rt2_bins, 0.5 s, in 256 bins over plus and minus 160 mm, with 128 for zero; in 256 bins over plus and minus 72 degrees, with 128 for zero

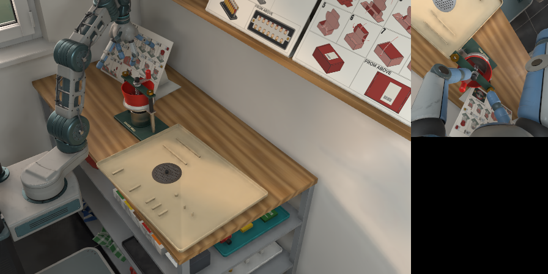R 533 194 359, 1 0 -100, -9 100 0, 50, tips 0 -35 157, 124 0 138, 0 34 157, -124 0 138. Base. Camera -183 -1283 1263, 47 62 -63, 80 -60 1

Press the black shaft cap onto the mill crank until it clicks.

0 122 126 129 128 128 128 176 128 128 128 128 128 128 128 128 128 128 128 128 128 128 128
